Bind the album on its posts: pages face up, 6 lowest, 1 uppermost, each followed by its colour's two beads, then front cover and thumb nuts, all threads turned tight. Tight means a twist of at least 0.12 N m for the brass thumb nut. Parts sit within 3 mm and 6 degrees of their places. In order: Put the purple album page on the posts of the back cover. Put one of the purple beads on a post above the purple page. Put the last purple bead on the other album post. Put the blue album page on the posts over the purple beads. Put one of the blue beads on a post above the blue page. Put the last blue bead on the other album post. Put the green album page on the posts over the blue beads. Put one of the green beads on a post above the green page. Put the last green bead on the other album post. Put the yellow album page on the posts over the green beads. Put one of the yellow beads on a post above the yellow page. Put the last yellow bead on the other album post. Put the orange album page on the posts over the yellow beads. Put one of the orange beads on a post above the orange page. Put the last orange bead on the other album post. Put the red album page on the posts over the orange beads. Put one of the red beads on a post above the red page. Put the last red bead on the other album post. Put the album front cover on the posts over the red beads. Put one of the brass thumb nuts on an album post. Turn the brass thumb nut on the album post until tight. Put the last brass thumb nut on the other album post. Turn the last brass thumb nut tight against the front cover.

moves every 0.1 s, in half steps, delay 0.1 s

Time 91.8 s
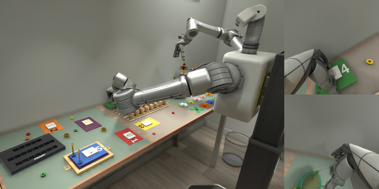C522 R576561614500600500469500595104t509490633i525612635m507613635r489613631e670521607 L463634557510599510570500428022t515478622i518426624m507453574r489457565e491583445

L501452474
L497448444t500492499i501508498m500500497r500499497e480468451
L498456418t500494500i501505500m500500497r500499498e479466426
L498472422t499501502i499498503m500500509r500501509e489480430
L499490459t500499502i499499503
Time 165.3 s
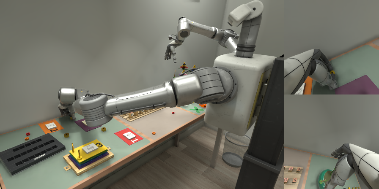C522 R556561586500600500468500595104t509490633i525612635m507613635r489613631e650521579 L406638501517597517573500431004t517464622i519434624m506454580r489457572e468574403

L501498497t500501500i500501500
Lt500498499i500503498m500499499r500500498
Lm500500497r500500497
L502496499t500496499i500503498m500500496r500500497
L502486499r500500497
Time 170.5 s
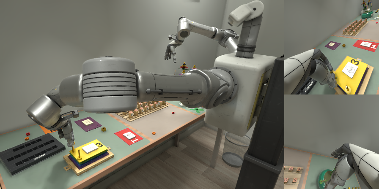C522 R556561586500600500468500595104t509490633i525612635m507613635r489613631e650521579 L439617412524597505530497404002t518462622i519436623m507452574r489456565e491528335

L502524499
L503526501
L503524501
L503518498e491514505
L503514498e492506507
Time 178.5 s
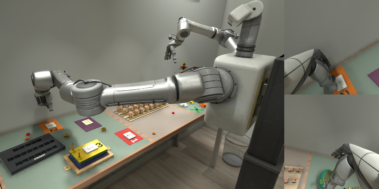C522 R556561586500600500468500595104t509490633i525612635m507613635r489613631e650521579 L387614477510599510568500427008t517467622i518434624m507454580r489456571e464560394

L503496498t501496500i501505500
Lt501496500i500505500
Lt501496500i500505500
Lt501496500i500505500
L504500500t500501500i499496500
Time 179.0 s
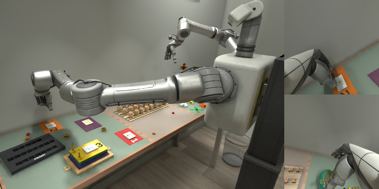C522 R556561586500600500468500595104t509490633i525612635m507613635r489613631e650521579 L387613477510599510568500427000t518461622i519441624m507453580r489456571e464559394

L503512501t499505500i499491499
L502526499t499509500i499488499
L502544499t498511500i498488500
L501556502498502501500t498511500i498489500
L501554502t498511500i498489500
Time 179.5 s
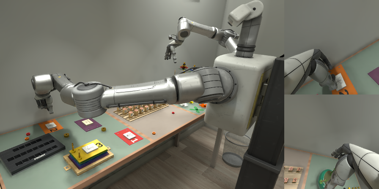C522 R556561586500600500468500595104t509490633i525612635m507613635r489613631e650521579 L386619477510599510568500427010t517468622i518430623m507453580r489456571e465563396

L502544499t498511502i499489502
L504530500t498510504i499489505
L503516501501500502500
L503506501
L502502499
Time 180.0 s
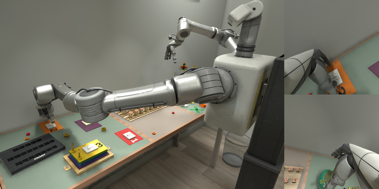C522 R556561586500600500468500595104t509490633i525612635m507613635r489613631e650521579 L386631478510599509567500426035t514484626i516413628m507453580r489456571e466568399

L503500498t500501501
L503500498
hold
Lt500501500
hold
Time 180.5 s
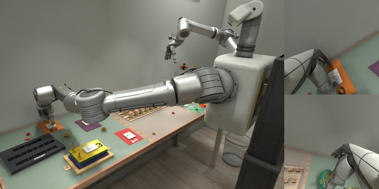C522 R556561586500600500468500595104t509490633i525612635m507613635r489613631e650521579 L386631477510599509567500426037t513486627i516412628m507453580r489456571e466569399

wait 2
L503502498
L504508500
L504508500
L502508499
L502506499
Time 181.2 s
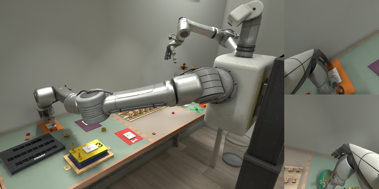C522 R556561586500600500468500595104t509490633i525612635m507613635r489613631e650521579 L386633478510599509567500426037t513486627i516412628m507453580r489456571e466570399

L504506500
L504506500
L503508498
L503508498
L504506500
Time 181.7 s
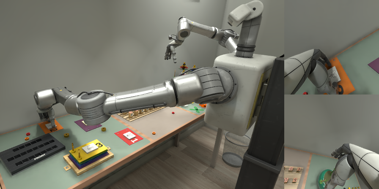C522 R556561586500600500468500595104t509490633i525612635m507613635r489613631e650521579 L386636477510599509567500426037t513486627i516412628m507453580r489456571e467571400

L503504501
L502504499
L503502498
L503504498
L503506498
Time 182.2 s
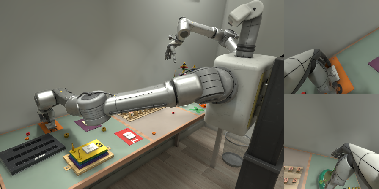C522 R556561586500600500468500595104t509490633i525612635m507613635r489613631e650521579 L386638478510599509567500426037t513486627i516412628m507453580r489456571e467572401

L502498499
Lt500500501
hold
Lt500500501
hold
hold
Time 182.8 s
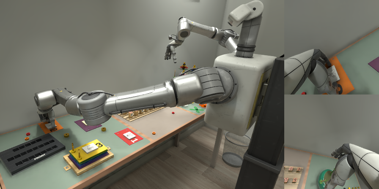C522 R556561586500600500468500595104t509490633i525612635m507613635r489613631e650521579 L386637478510599509567500426037t513486627i516412628m507453580r489456571e467572401

L503500498i500501500
Lt501497496i500504496
Lt501496495i500505495
Li500504496
Lt500499501i500501501
Lt499498503i500503501m500500499r500500499
Lt500497503i501504500m500500497r500500497
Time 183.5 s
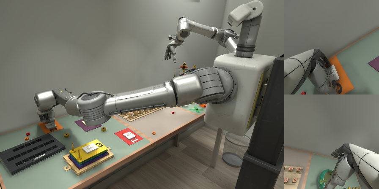C522 R556561586500600500468500595104t509490633i525612635m507613635r489613631e650521579 L386638478510599509567500426032t514483623i516417624m507453580r489456571e467572401

Lt500496500i501505498m500500496
Lt500496499r500500497
Lt500495499m500500497r500500497
Lt500495497i500505498m500500497
Lr500499498
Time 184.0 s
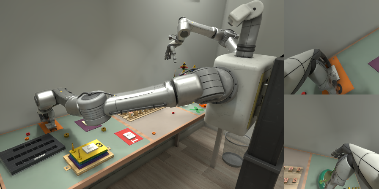C522 R556561586500600500468500595104t509490633i525612635m507613635r489613631e650521579 L386638478510599509567500426029t514482625i517419624m507453575r489456567e467572401

Lt500495498
Lt500496499i501505499
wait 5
L503498498
L503496498
L503494498
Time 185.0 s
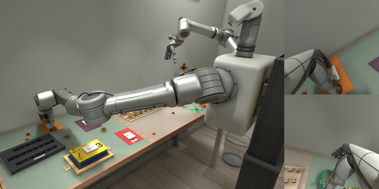C522 R556561586500600500468500595104t509490633i525612635m507613635r489613631e650521579 L386638477510599509567500426029t514481623i517420623m507453574r489455565e467572401

L504492500t500495500i500506499m500499499r500500499
Lt500494499i501507498m500499498r500500498
L502494499t500492499i501507498m500499498
L502496499t500491498i501508498m500500497r500499498
Lt500490498i501509497m500500497r500499498
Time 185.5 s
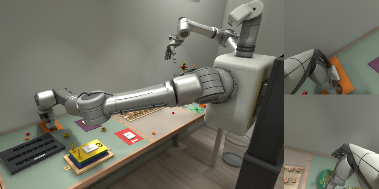C522 R556561586500600500468500595104t509490633i525612635m507613635r489613631e650521579 L386637477510599509567500426029t514481623i517420623m507452572r489455564e467572400

L503496498t500490498r500499498
L503488498t500490498m500499498r500499498
L503482498t500490498
L506476499500496500500t500490498
L510472494502490499500t500490498
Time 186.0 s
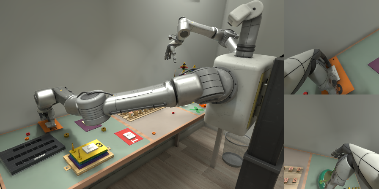C522 R556561586500600500468500595104t509490633i525612635m507613635r489613631e650521579 L386635477510599509567500426030t514481623i517420623m507451568r489453561e466571400

L521466481502482499500t500490498
L537464469500474500500t500490498
L552466458499468498500t500490498
L561470454501464497500t500490498
L564474451502462499500t500490498
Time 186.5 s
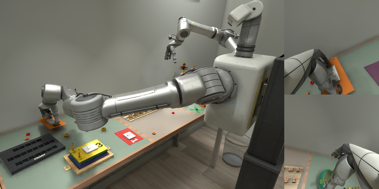C522 R556561586500600500468500595104t509490633i525612635m507613635r489613631e650521579 L394627471508599511581500441030t514481623i517420623m507451568r489453561e467567383

L565478450500462500500t500490498
L564478451499462498500t500490498
L564480451501462497500t500490498e515484451
L563480449501462497500t500490498e514480457
L564478448499462498500t500490498e514482461
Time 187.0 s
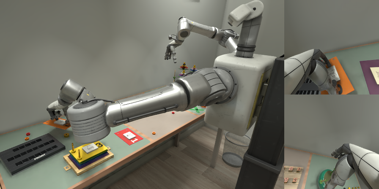C522 R556561586500600500468500595104t509490633i525612635m507613635r489613631e650521579 L409621460503599514595501470030t514481623i517420623m507451568r489453560e472563363

L564478448499462498500t500490498e512484470
L563478449498462497500t500490498e511482472
L563480449498462497500t500490499e510486478
L563480449499460498500t500491499e507484484
L563480449499460498500t500490498
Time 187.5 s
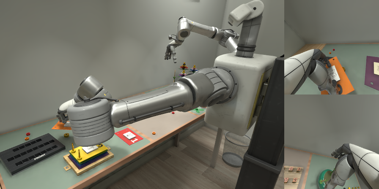C522 R556561586500600500468500595104t509490633i525612635m507613635r489613631e650521579 L428614444498599515600501509030t514481623i517420623m507451568r489453560e477558352

L563480449498462497500t500490498
L563478449498462497500t500490498
L563480449498462497500t500490498
L564484448496462498500t500490498
L562490452496462498500t500490498
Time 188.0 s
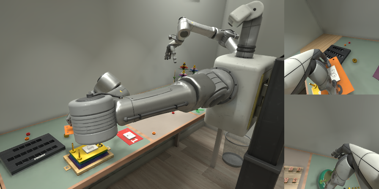C522 R556561586500600500468500595104t509490633i525612635m507613635r489613631e650521579 L444609431493599514590500544030t514482623i517420623m507451568r489453560e480552346

L553504460498466497500t500490498
L539518468498472497500t500490498e504558502
L521522481498480497500t500490498
L508522493498488497500t500490498
L502514499497494499500t500490498e492506514
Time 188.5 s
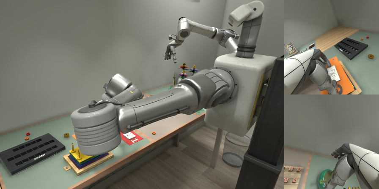C522 R556561586500600500468500595104t509490633i525612635m507613635r489613631e650521579 L456610421490599512574500567030t514482623i517420623m507451568r489453560e481558345

L502508499t500490498e493492509
L502502499499498498500t500490498
Lt500490498
Lt500490498i501509497
Lt500490498
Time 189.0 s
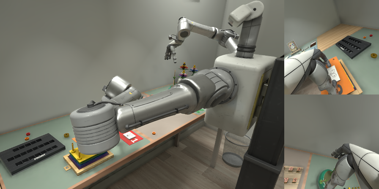C522 R556561586500600500468500595104t509490633i525612635m507613635r489613631e650521579 L456613421490599510572500570030t514482623i517420623m507451568r489453560e480558346

Lt500490498
Lt500490498
Lt500490498
Lt500490498
Lt500490498
Lt500490498
L501498497t500490498
L498500492504500502500t500490498
L493502488505500504500t500490498
L492504486505500504500t500490498
L493504488505498504500t500490498
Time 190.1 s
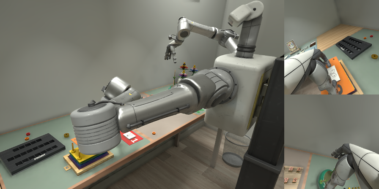C522 R556561586500600500468500595104t509490633i525612635m507613635r489613631e650521579 L455613420489599512572500570030t514482623i517420623m507451568r489453560e482557344

L495504491504498502500t500490498
L497504495503500501500t500490498
Lt500490498
Lt500490498
Lt500490498
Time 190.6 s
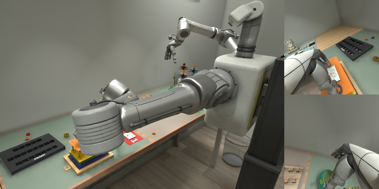C522 R556561586500600500468500595104t509490633i525612635m507613635r489613631e650521579 L453615418487598515571499570030t514482623i517420623m507451568r489453560e483555341

Lt500490498
Lt500490498
Lt500490498
Lt500490498
L502500499t500490498
L502502499t500490498
L502504499t500490498
L502504499t500490498
L502504499t500490498
L502504499t500490498
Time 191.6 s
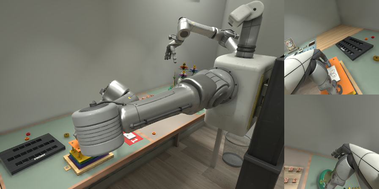C522 R556561586500600500468500595104t509490633i525612635m507613635r489613631e650521579 L453616418487598515571499570030t514482623i517420623m507451568r489453560e483556341

L502506499t500490498
L502506499t500490498
Lt500490498
Lt500490498
Lt500490498
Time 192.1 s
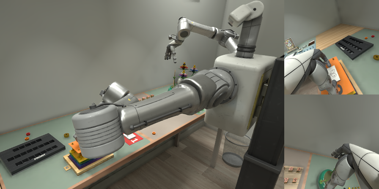C522 R556561586500600500468500595104t509490633i525612635m507613635r489613631e650521579 L453617418487598515571499570030t514482623i517420623m507451568r489453560e483557342

Lt500490498
L502500499t500490498
L502506499503500501500t500490498
L503512498504500502500t500490498
L503516498505500504500t500490498
L503520498506500503500t500490498
L502520496506500503500t500490498
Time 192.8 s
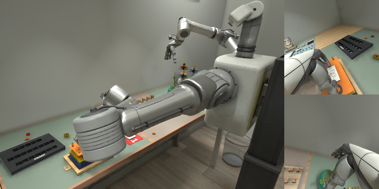C522 R556561586500600500468500595104t509490633i525612635m507613635r489613631e650521579 L453621418486597518571498570030t514482623i517420623m507451568r489453560e484559341

L503516498505500504500t500490498
L503510498t500490498
L502506499501500502500t500490498
Lt500490498
Lt500490498
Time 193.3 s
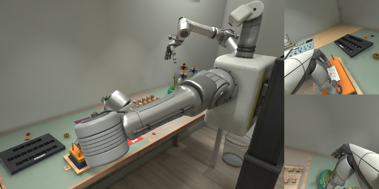C522 R556561586500600500468500595104t509490633i525612635m507613635r489613631e650521579 L453624418484597520571497570030t514482623i517420623m507451568r489453560e486561339

Lt500490498
Lt500490498
Lt500493499i501507498
Lt500498500i500502500
L502500499t500500501i500499500
Lt500501501
Lt500502502i500498500
hold
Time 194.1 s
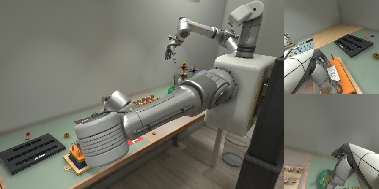C522 R556561586500600500468500595104t509490633i525612635m507613635r489613631e650521579 L453624418484596521571497570030t514482624i517420623m507451568r489453560e486561339

L502496499t499506504i500496503
L502480499t498508504i499493506m500501504r500502503
L497462502t499504503m500502507r500503507
L478454506500502500500t500501500i500497503m500502508r500503507
L454456513500504500500t500497499m500500507r500501506
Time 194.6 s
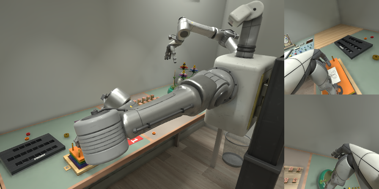C522 R556561586500600500468500595104t509490633i525612635m507613635r489613631e650521579 L453621418484596521571497570041t512490629i516412628m507453572r489455564e485558339

L426478520500506500500m500500505r500500504e484496521
L407500527498508501500r500500503e478518534
L401514529498508501500m500500502e477532539
L401520529501508502500
L402520528499508503500
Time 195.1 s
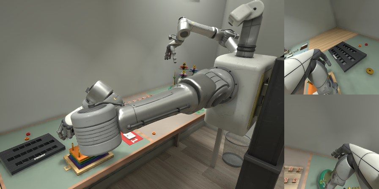C522 R556561586500600500468500595104t509490633i525612635m507613635r489613631e650521579 L432617424486597520575497566038t513487628i516412629m507453580r489457571e481559345

L404520526499508503500
L403520529500508504500
L401522529500508504500e476530561
L401522529499508503500
L402520528499508503500
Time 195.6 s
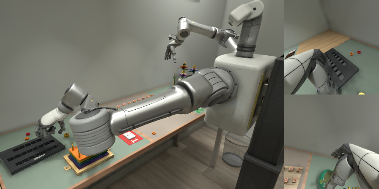C522 R556561586500600500468500595104t509490633i525612635m507613635r489613631e650521579 L405623432487597521580498560038t513487628i516412629m507453580r489457571e475568358

L403520529500506504500
L408520529500506504500
L421520524499506505500
L438518518499506505500
L460516512
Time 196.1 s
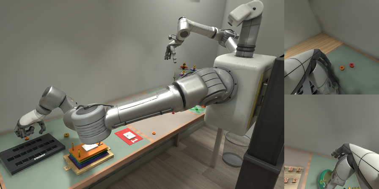C522 R556561586500600500468500595104t509490633i525612635m507613635r489613631e650521579 L381628439488597521584498555038t513487628i516412629m507453580r489457571e470574379

L478512506499502503500
L492508502
L498504501
hold
L502500499
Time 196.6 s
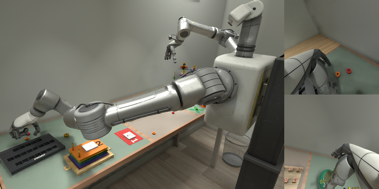C522 R556561586500600500468500595104t509490633i525612635m507613635r489613631e650521579 L372632442488597521585500553038t513487628i516412629m507453580r489457571e469576386

hold
hold
L503498501
L500502504t501496496i500504496
L498506508t502493494i500507494
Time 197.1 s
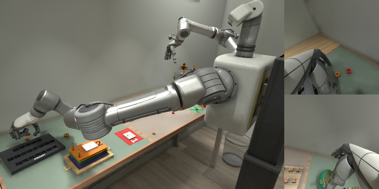C522 R556561586500600500468500595104t509490633i525612635m507613635r489613631e650521579 L372633442487597521585500553038t513487628i516412629m507453580r489457571e469576386

L497512511t502491495i500509495
L498514513t502491497i501509498e497504527
L499514510t501494499i501510500
L499510505t501496500i501505500
L499506503t501497500i501505500
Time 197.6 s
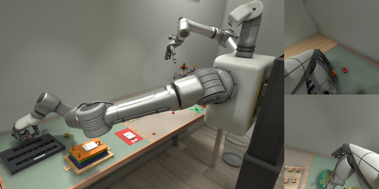C522 R556561586500600500468500595104t509490633i525612635m507613635r489613631e650521579 L371637445487597521585500553020t515475622i517425624m507453580r489457571e469577391

L501504502t501496500
hold
Lt500501500
Lt500497500i500504499m500500499r500500499
Lt500499500i499500500m499500500r500500501
Lt501495500i500501500m500500501
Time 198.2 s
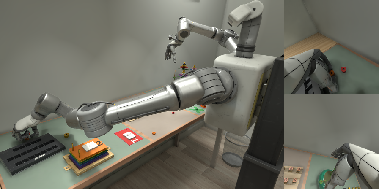C522 R556561586500600500468500595104t509490633i525612635m507613635r489613631e650521579 L371638446487597521585500553014t516472622i518430624m507453580r489457571e469578392

Lt501496500i501504500m500500501r500500501
L503498498t501496500
Lt500496500i500505500
Lt501496500i500504500
L502496499t501496500i500504500
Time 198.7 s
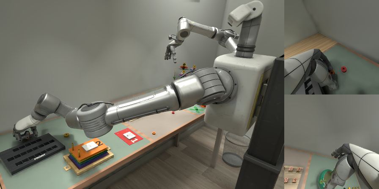C522 R556561586500600500468500595104t509490633i525612635m507613635r489613631e650521579 L371638445487597521585500553005t517466622i519435623m507453580r489457572e469578392

Lt501496500i501505500
Lt500498499i500502499m500500499r500500499
Lt500497499i500503498m500500497r500500497
L503488501m500500496
L504476500500502500500t501496499i501504498r500500497
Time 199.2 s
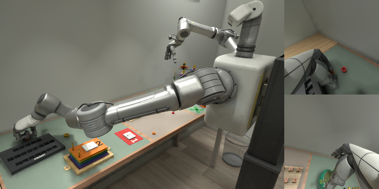C522 R556561586500600500468500595104t509490633i525612635m507613635r489613631e650521579 L371638445487597521585500553003t517464622i519437624m507453579r489457571e469578392

L509466495500510500500m500500497r500500497
L516464488500520500500
L528466484500528500500m500499497r500499498
L541470478500534500500
L547474474502538499500
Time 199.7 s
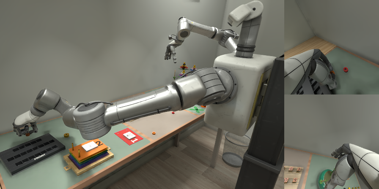C522 R556561586500600500468500595104t509490633i525612635m507613635r489613631e650521579 L374631444490597522591500541003t517464623i519437624m507453574r489456566e469574382

L549478473502540499500e516464421
L552482474502540499500
L552484474502538499500
L552484474502538499500
L551484472502538499500
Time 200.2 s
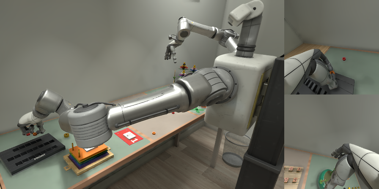C522 R556561586500600500468500595104t509490633i525612635m507613635r489613631e650521579 L387625437498597524600501506003t517464623i519437624m507452573r489456566e474565360

L554484473501540497500
L552484474501540497500
L552484474500538500500
L552484474500538500500
L552484474502538499500
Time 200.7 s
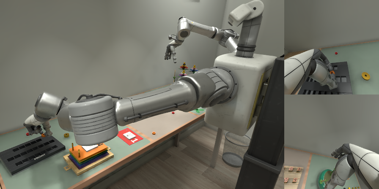C522 R556561586500600500468500595104t509490633i525612635m507613635r489613631e650521579 L401622430507597523595501470003t517464623i519437624m507452573r489456566e480552345

L551484472501538497500
L552484474499538498500
L553484476500540500500
L552486474501540497500
L552484474501538497500
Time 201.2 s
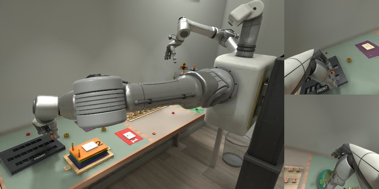C522 R556561586500600500468500595104t509490633i525612635m507613635r489613631e650521579 L414618424514597520581500441003t517464623i519437624m507452573r489456566e486537339

L552484474499538498500
L553484476499540498500
L553486476501540497500
L551486477502538499500
L548488479502534499500
